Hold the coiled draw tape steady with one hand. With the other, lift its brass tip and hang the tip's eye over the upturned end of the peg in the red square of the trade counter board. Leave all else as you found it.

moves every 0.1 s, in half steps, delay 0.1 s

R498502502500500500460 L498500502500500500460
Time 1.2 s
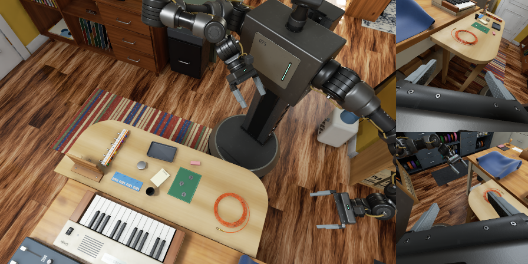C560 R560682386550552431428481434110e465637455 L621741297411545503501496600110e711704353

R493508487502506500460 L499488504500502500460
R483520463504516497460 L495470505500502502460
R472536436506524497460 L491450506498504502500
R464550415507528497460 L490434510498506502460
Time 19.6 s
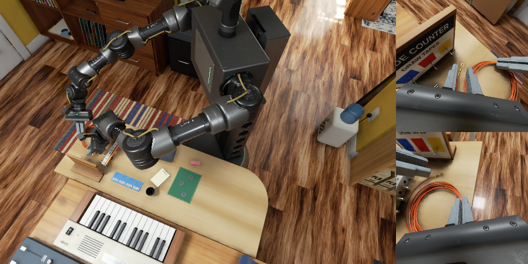C560 R366763390499573432400500502004e417691467 L381758368437577487481500598020e457678331

hold
hold
hold
hold
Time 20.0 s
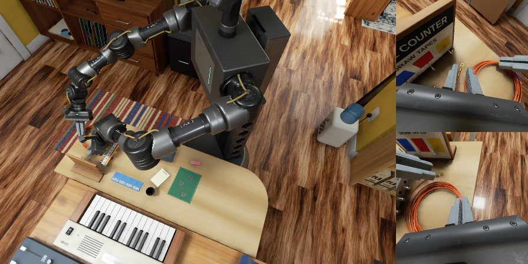C560 R366763390499573432400500502004e417691467 L381760368437576489481499598020e457680331

L496508499500498500493
L497512496
L499514494498498498500
L499516492498496498500
L497516496
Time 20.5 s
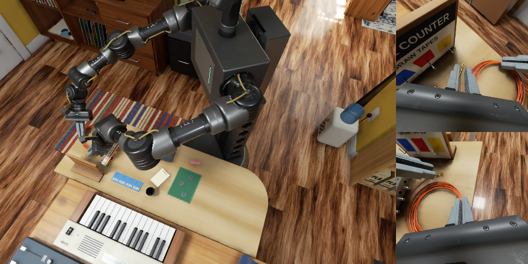C560 R366763390499573432400500502004e417691467 L381761367437577487480500598013e458681331

L498518498
L496516501
L498516498
L496514501
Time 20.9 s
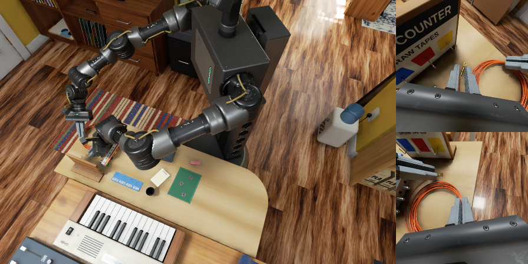C560 R366763390499573432400500502004e417691467 L381764366437576486479500598013e457683332

L496514499
R489510496 L496504499
R489510496
hold
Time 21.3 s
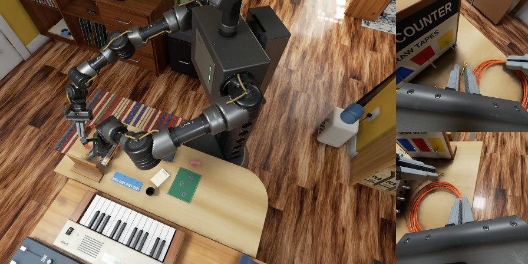C560 R366763390499573432400500501004e417691467 L381764366437576486479500598013e458683332

hold
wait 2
L496506501500500500487
hold
hold
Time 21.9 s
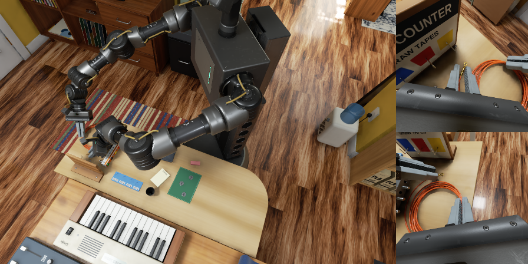C560 R366763390499573432400500502004e417691467 L381764366437576486479500598013e458683332

hold
hold
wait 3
L496504501
L498492498500492500500
